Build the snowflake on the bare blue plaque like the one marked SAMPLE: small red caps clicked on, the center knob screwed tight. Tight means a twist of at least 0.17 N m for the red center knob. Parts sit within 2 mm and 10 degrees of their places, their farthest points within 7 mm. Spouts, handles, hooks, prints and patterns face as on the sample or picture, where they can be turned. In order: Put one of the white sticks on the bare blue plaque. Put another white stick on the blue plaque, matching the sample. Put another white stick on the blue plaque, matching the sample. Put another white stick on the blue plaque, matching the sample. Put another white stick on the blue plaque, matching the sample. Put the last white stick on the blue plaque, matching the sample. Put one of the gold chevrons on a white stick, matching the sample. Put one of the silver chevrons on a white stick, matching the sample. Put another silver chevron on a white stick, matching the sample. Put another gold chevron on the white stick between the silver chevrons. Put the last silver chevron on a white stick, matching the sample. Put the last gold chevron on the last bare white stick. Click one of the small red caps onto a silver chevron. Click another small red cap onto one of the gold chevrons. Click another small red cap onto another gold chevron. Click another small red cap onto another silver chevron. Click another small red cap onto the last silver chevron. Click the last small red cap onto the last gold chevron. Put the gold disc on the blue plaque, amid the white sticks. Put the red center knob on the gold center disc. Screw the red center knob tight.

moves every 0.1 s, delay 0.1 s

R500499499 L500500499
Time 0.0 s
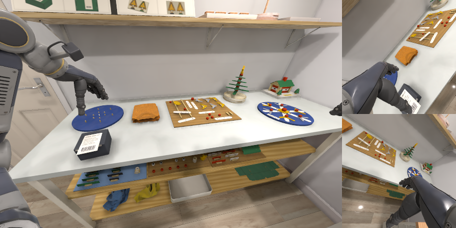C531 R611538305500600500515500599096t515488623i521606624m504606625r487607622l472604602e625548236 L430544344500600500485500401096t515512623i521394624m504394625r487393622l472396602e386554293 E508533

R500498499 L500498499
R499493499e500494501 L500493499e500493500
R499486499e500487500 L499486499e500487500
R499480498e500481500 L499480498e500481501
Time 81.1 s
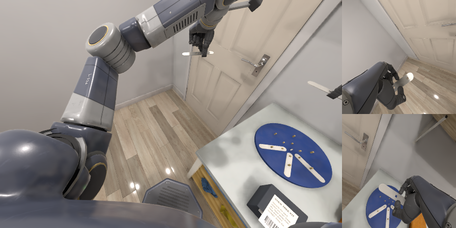C552 R619559317500600500588500548009t517529607i518563608m506545564r490542558l478542553e624544241 L528556375500600500506500400010t518471607i518437608m507455564r490458557l478459552e458534333 E516553

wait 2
R499500499
R501504499500502500500e500499499
R504510500500505500500e500497496
R510520500500509500500e500495493
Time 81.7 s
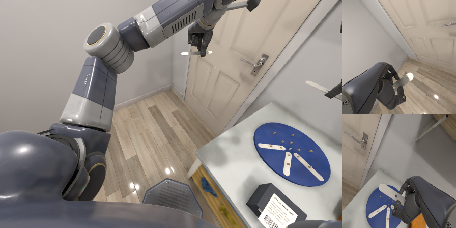C552 R619560317500600500589500547009t517529607i518563608m506545564r490542558l478542553e624544240 L528556375500600500507500400010t518471607i518437608m507455564r490458557l478459552e457534333 E516553

R515529500500513500500e500496493
R519537500500516500500e500497495
R522542501500518500500e500498498
R523543501500519499500e501507505
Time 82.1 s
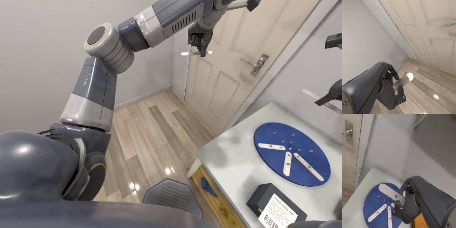C552 R627574318500600500596501528009t517529607i518563608m506545564r490542558l478542553e624542237 L528556375500600500507500400010t518471607i518437608m507455564r490458557l478459552e457534333 E516553

R523543501500519499500e502516509
R522543501501518500500e501518513
R522543501500518500500
R522543500500518499500
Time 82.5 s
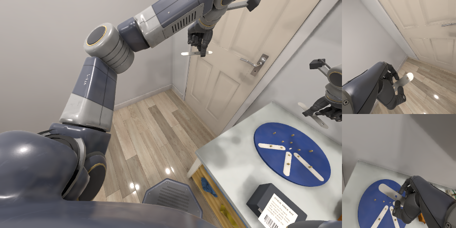C552 R638594318499600500600501500009t517529607i518563608m506545564r490542558l478542553e625550242 L528556375500600500507500400010t518471607i518437608m507455564r490458557l478459552e457534332 E516553

R522543500500519499500
R522542501500519499500e497521518
R523542501500518499500e495522521
R523542501500518500500e493524522
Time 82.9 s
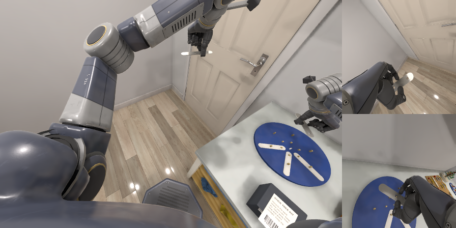C552 R648612319500600500596500472009t517529607i518563608m506545564r490542558l478542553e624559249 L528555375500600500507500400010t518471607i518437608m507455564r490458557l478459552e457533332 E516553

R522543501500518500500e491523523
R520540500501517499500e490522524
R517532500501515499500e489522521
R512522500500510499500
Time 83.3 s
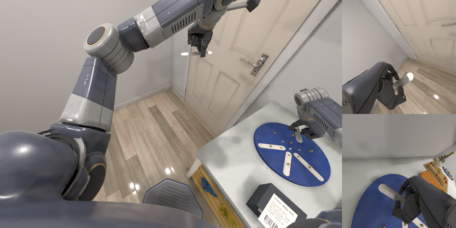C552 R658632320500600500585500448009t517529607i518563608m506545564r490542558l478542553e620570258 L528556374500600500507500400010t518471607i518437608m507455564r490458557l478459552e457534332 E516553

R506514500500506499500
R502505500
hold
R499498499500500500500
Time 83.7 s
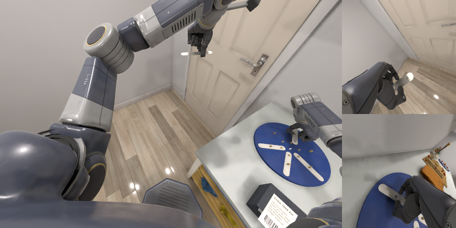C552 R661637320500600500581500441009t517529607i518563608m506545564r490542558l478542553e618572261 L528556374500600500507500400010t518471607i518437608m507455564r490458557l478459552e457534332 E516553

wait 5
R498498499
hold
hold
hold
R499499499500501500500
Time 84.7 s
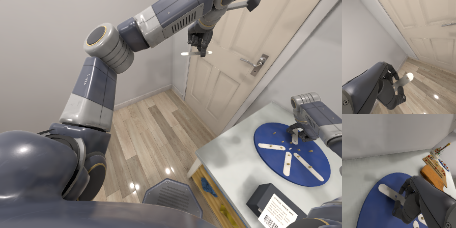C552 R661637320500600500581500441009t517529607i518563608m506545564r490542558l478542553e618572261 L528556374500600500507500400010t518471607i518437608m507455564r490458557l478459552e457534332 E516553

R499500499
R499502499501502500500
R499503499501503500500
R499505499
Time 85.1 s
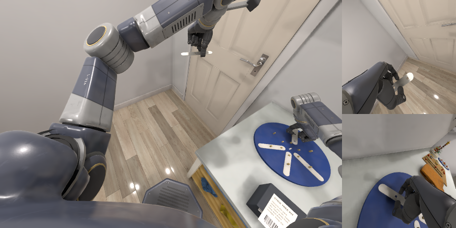C552 R661638320500600500579500438009t517529607i518563608m506545564r490542558l478542553e617573262 L528556374500600500507500400010t518471607i518437608m507455564r490458557l478459552e457534332 E516553

R498506500
R498507500
R499506499
R499504499
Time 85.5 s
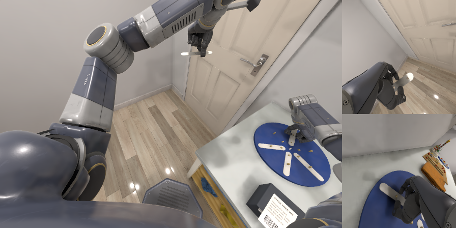C552 R661641320500600500578500438009t517529607i518563608m506545564r490542558l478542553e617574262 L528556374500600500507500400010t518471607i518437608m507455564r490458557l478459552e457534332 E516553

R499502499
hold
hold
hold
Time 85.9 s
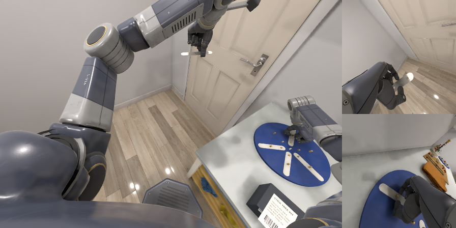C552 R661642320500600500579500438009t517529607i518563608m506545564r490542558l478542553e616575263 L528556374500600500507500400010t518471607i518437608m507455564r490458557l478459552e457534332 E516553

Rt500501499i501497499 L495504502500501500500
R499498499t500501500i500499500 L491510505500502500500
Rt500498500i500502500 L485518511500504500500
Rt500497501i500503500 L480526516500506500500
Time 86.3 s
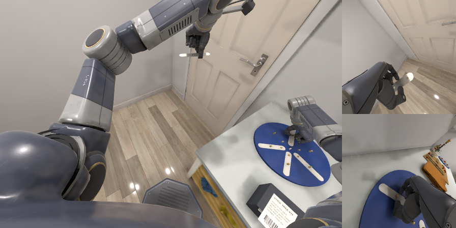C552 R661642320500600500579500438010t517529607i518563608m506545564r490542558l478542553e616575263 L524561377499600500503500400010t518471607i518437608m507455564r490458557l478459552e453537334 E516553

R499497499t499495500i499505500 L474534520500508499500
R498494499t499490501i498510500m500499504r500498503l500500502 L471538522500508499500e466525503
R498490499t499492500m500500506r501497504l501497503 L471538523500508500500
R498487499t500496499m500500506r500499506l500499503 L471538522500509500500
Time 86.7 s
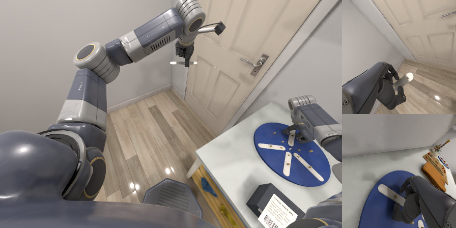C552 R661640320500600500578500438024t516519608i516573608m506544568r490540560l478541554e617574262 L514577387500600500491500400010t518471607i518437608m507455564r490458557l478459552e439548335 E516553

R496483497500498500500i500502499m500500506l500500503 L471538522500509500500
R493479496500495500500r500501503l500500503 L472538523501509500500e475525495
R487475493500491500500r500500502e510487482 L472538523501508500500e479523494
R480471489500487500500m500500501r500500502 L471538522500508499500e482523494
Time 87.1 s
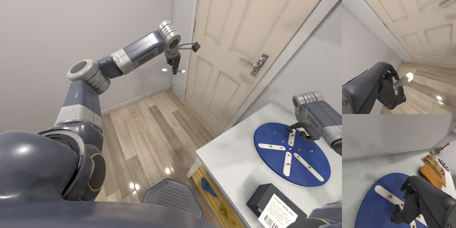C552 R658631319500600500583500444025t517519607i516575607m506544573r490540565l478540558e620570256 L502593397499600500478500402010t518471607i518437608m507455564r490458557l478459552e428558333 E516553

R475469485500484500500l501500501 L471538522500508499500
R473468484500482500500 L471537522500509500500
R472467485500481500500l501499501 L471538523501509500500
R472467485500481500500e505482474 L472538523501508500500
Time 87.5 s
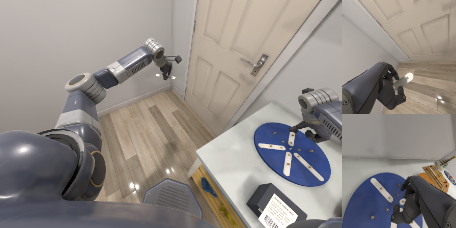C552 R647618313501600501595500467025t517519607i516575607m506544574r490540566l479540559e625564242 L490610408500600500465500406010t518471607i518437608m507455564r490458557l478459552e423569330 E516553

R472467485499481500500e504481474 L474535521500507500500
R472467484499480501500e503481475 L478530518501507500500
R472468484499481501500 L485521512501505500500
R472466485500481501500 L490511507501503500500
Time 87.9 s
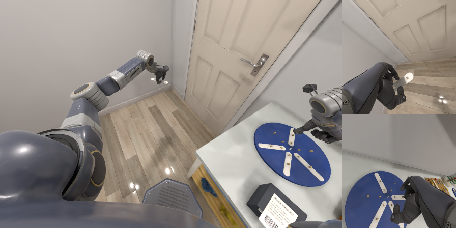C552 R635603306501600500600499496025t517519607i516575607m506544574r490540566l479539560e626555230 L481623416500600500456500410010t518471607i518437608m507455564r490458557l478459552e423575329 E516553

R472467485500481501500 L495505502
R473467484500481501500
R473467484500481500500e496485479
R472467485500481500500e496484478
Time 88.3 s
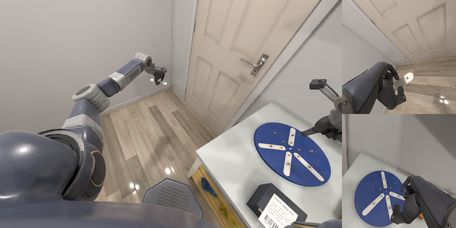C552 R623589300501600500597499525025t517519607i516575607m506544574r490540566l479539560e625550220 L479625417500600500455500411010t518471607i518437608m507455564r490458557l478459552e423576329 E516553

R472467485500480501500e492477476
R472467485500481501500e491477476
R472467484500481501500
R472467484500481501500
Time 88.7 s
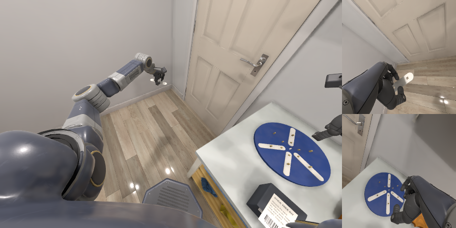C552 R611575293501600500586499552025t517519607i516575607m506544574r490540566l479539560e621542210 L479625417500600500455500410010t518471607i518437608m507455564r490458557l478459552e424576329 E516553

R473467485500481501500
R473467485500481500500
R475470486500483500500e498497496
R479474488500485501500e498496498
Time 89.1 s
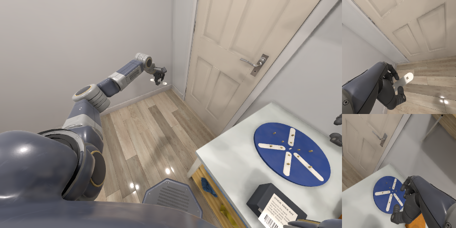C552 R600561287501600501568499573025t517519607i516575607m506544574r490540566l479539560e620541206 L479625417500600500455500410010t518471607i518437608m507455564r490458557l478459552e424576329 E516553

R485481491499489501500
R491489495499494501500
R496495498500497501500
hold
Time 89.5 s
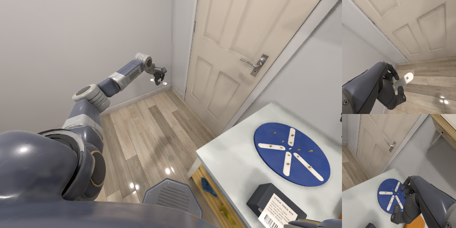C552 R595556285501600500559500581025t517519607i516575607m506544574r490540566l479539560e620541206 L479625417500600500455500410010t518471607i518437608m507455564r490458557l478459552e424576329 E516553

hold
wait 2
L499499499
R500500499 L498499499
hold
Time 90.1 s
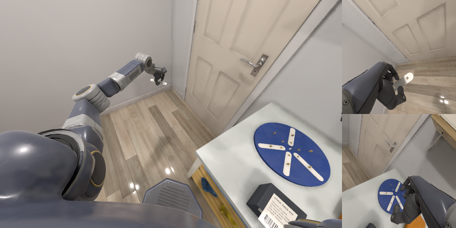C552 R595556285500600500559500581025t517519607i516575607m506544574r490540566l479539560e620541206 L479625417500600500455500410010t518471607i518437608m507455564r490458557l478459552e423576329 E516553

hold
hold
Re503504507
Re509514519
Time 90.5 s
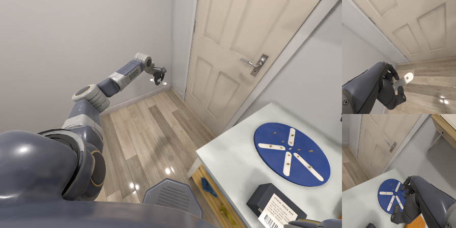C552 R596556285500600500559500581025t517519607i516575607m506544574r490540566l479539560e620542207 L479625417500600500455500410010t518471607i518437608m507455564r490458557l478459552e423576329 E516553

Re512521529
Re511521528 Lt498497498i500504499
Re506513521
hold
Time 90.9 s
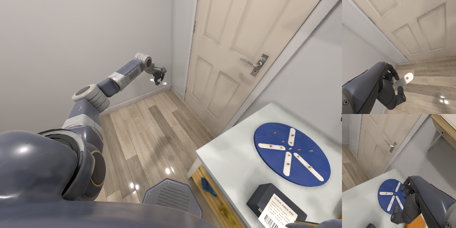C552 R595556285500600500559500581025t517519607i516575607m506544574r490540566l479539560e624550217 L479625417500600500455500410010t517471607i518436608m507455564r490458557l478459552e423576329 E516553

L499499498
hold
hold
hold
B498499497
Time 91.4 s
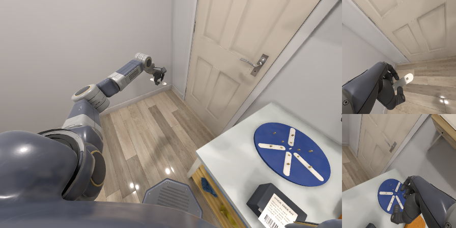C552 R596556285500600500559500580025t517519607i516575607m506544574r490540566l479539560e624550217 L479625417500600500455500410010t516470607i518436608m507455564r490458557l478459552e423576329 E516553

B492496486
B483491470
L501496496500500500500t501498498i501505497 B474487454
B466483442
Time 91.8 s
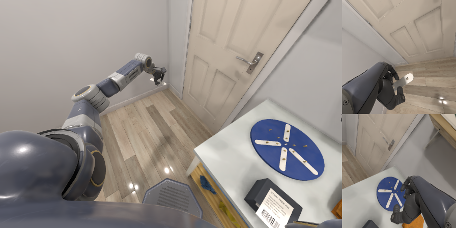C552 R595556284500600499559500581025t517519607i516575607m506544574r490540566l479539560e625549210 L479626416500600500455500410010t516470607i518436608m507455564r490458557l478459552e426576326 E516553

B462481435
B461481433
B462483435
L498502501 B466484442
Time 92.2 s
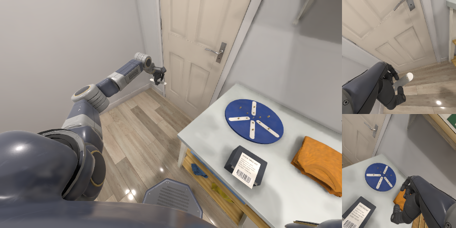C552 R595556285500600500559500580025t517519607i516575607m506544574r490540566l479539560e623550212 L479624417500600500455500411010t518471607i518436608m507455564r490458557l478459552e425576329 E516553

R496499501 B473487453
B482491468
B491496484
B499495490
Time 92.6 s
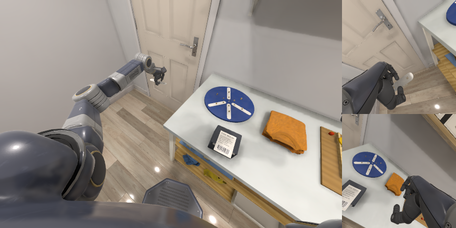C551 R595556286500600501559500581025t517519607i516575607m506544574r490540566l479539560e624550219 L479624418500600500455500410010t518471607i518436608m507455564r490458557l478459552e423576331 E516553

B504488481
B506478465
B506469450
B506462439
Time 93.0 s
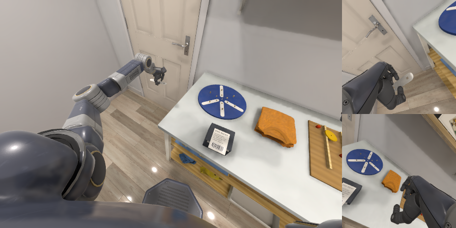C552 R596556285501600500559500581025t517519607i516575607m506544574r490540566l479539560e628550213 L480626417501600499456500410010t518471607i518436608m507455564r490458557l478459552e430576329 E516553

B507458433
B507458434
B506462439
B505469448
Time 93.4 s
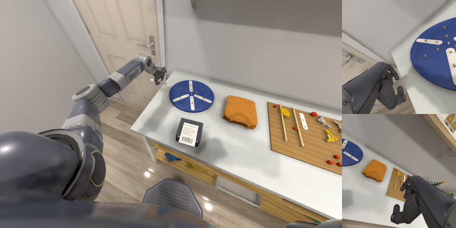C552 R595556285500600500559500580025t517519607i516575607m506544574r490540566l479539560e625550214 L479625417500600500455500410010t518471607i518436608m507455564r490458557l478459552e426576330 E516553

B504478462
B503487478
hold
hold
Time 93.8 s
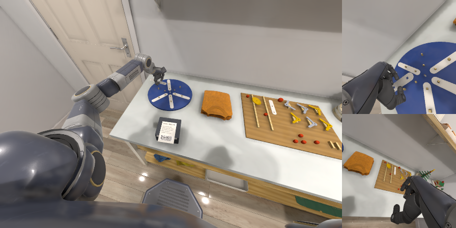C552 R595556285500600500559500581025t517519607i516575607m506544574r490540566l479539560e623549218 L478625417499600500455500410010t518471607i518436608m507455564r490458557l478459552e422576329 E516553

hold
hold
hold
hold
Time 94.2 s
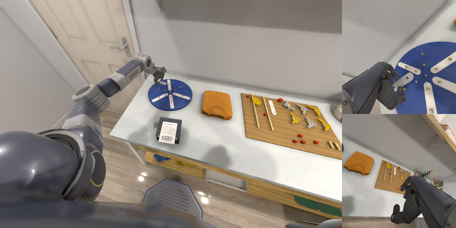C552 R596556285500600500559500581025t517519607i516575607m506544574r490540566l479539560e625550217 L479625417500600500456500410010t518471607i518436608m507455564r490458557l478459552e424576329 E516553

hold
hold
hold
L499507499
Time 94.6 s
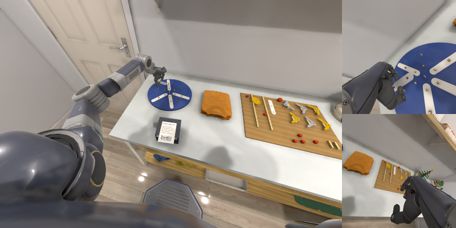C552 R596556285500600500559500581025t517519607i516575607m506544574r490540566l479539560e624550217 L479625417500600500455500410010t518471607i518436608m507455564r490458557l478459552e423576329 E516553

L500516499
L501526500
L500531500
L499526499
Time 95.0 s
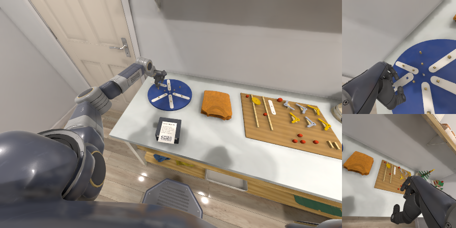C552 R595556285500600500559500581025t517519607i516575607m506544574r490540566l479539560e624550217 L479634417500600500456500410010t518471607i518436608m507455564r490458557l478459552e426581328 E516553

L500517499501499500500
L500510499
L499507499
L499505499
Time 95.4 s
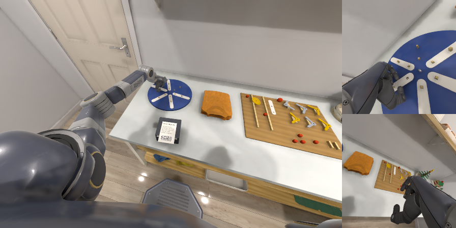C552 R595556285500600500559500581025t517519607i516575607m506544574r490540566l479539560e624550217 L479641417500600500456500410010t518471607i518437608m507455564r490458557l478459552e427584327 E516553

hold
L499501499
hold
hold
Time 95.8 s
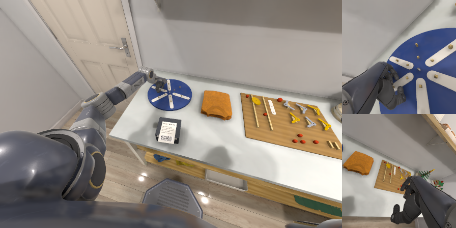C552 R595556285500600500559500581025t517519607i516575607m506544574r490540566l479539560e624550217 L479642417500600500456500410010t518471607i518436608m507455564r490458557l478459552e427585327 E516553

Lt499498499i501504499
Lt500499500i500501500
L500499499t500501500i500499500
Lt500503500i500498500
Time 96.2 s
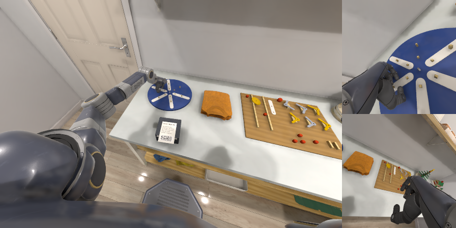C552 R595556285500600500559500581025t517519607i516575607m506544574r490540566l479539560e624550217 L479642417500600500456500410010t518471607i518437608m507455564r490458557l478459552e427585327 E516553

Lt500504500i500496500
Lt499505500i499495500
Lt499508500i498489500m500501504r500501504l500501503
Li499491500m500500506
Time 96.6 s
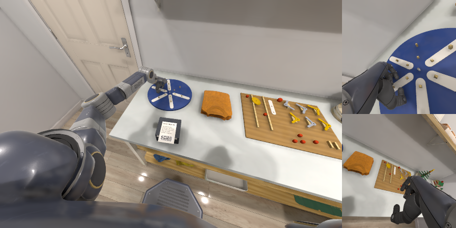C552 R595556285500600500559500581025t517519607i516575607m506544574r490540566l479539560e624550217 L479642417500600500456500410017t517476607i517432608m507455565r490458557l478459552e427585327 E516553

Li499494500m500500506
Lm500500505r500500502l500500502
Lm500501504r500500502
Ll501500502
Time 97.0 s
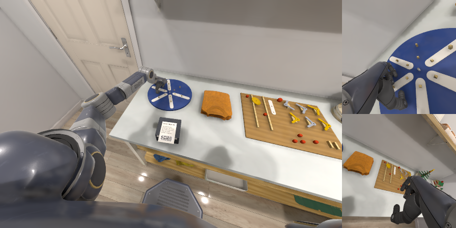C552 R595556285500600500559500581025t517519607i516575607m506544574r490540566l479539560e624550217 L479642417500600500456500410026t517481607i516424608m507456572r490459562l478460556e427585327 E516553

Lr500500502
L499498499r500500502l501500502
L499495499r500500502
L499491499i500501500
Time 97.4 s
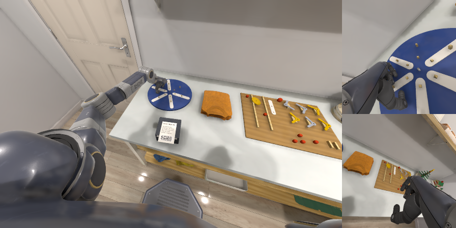C552 R595556285500600500559500581025t517519607i516575607m506544574r490540566l479539560e624550217 L479641417500600500456500410026t517481607i516424608m507457574r490459564l479460558e427584327 E516553

L499488499r500501501l500501501e498492503
L497485498500498500500
L493484496500496500500r500501501
L486484493500491500500
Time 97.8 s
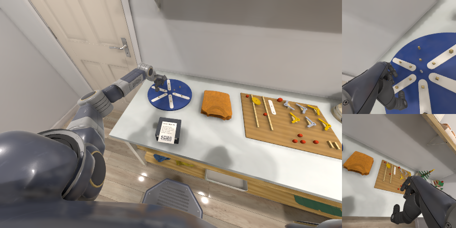C552 R595556285500600500559500581025t517519607i516575607m506544574r490540566l479539560e624550217 L478636417500600500459500409026t517481607i516425608m507457574r490460566l478461559e424581327 E516553

L479485489500487500500
L475486487500484499500
L472488486500482500500
L471489486499481500500e481494491
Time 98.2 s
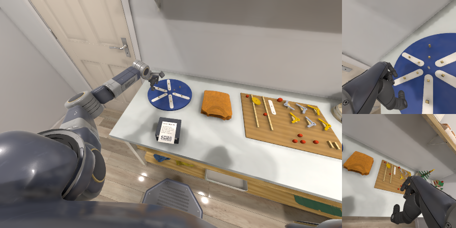C552 R596556285500600500559500581025t517519607i516575607m506544574r490540566l479539560e624550217 L468630412500600501481501402026t517481607i516425608m507457574r490460566l478461559e414580323 E516553

L471490486499481500500
L471493486500480500500
L471495485500480500500
L471498485499481500500
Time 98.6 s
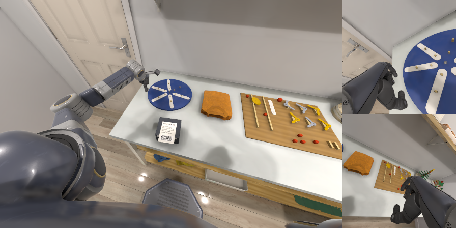C552 R596556285500600500559500581025t517519607i516575607m506544574r490540566l479539560e624550217 L455627406500600501511501401026t517481607i516425608m507457574r490460566l478461559e407580318 E516553

L471499486499481500500
L471500486500481500500e490499492
L471500485500481500500e491500492
L472499485500481500500e493503492
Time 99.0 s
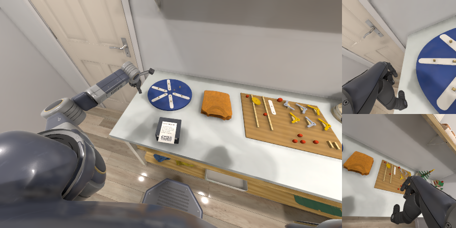C552 R596556285500600500559500581025t517519607i516575607m506544574r490540566l479539560e624550217 L442627400500600501539500408026t517481607i516425608m507457574r490460566l478461559e402580314 E516553

L472499485500481500500e494503493
L471499486499481501500e494501494
L471500486499481501500e495501494
L471499486500481500500e495501494
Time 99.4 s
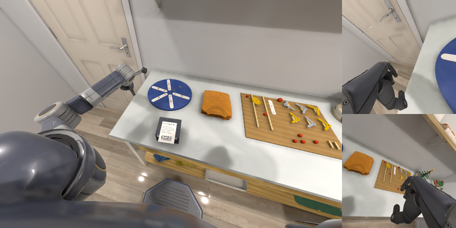C552 R596556285500600500559500581025t517519607i516575607m506544574r490540566l479539560e624550217 L430627394500600500564500423026t517481607i516425608m507457574r490460566l478461559e399582310 E516553

L471499486500481500500
L471499486500481500500
L471500485500481500500
L471500485499481500500
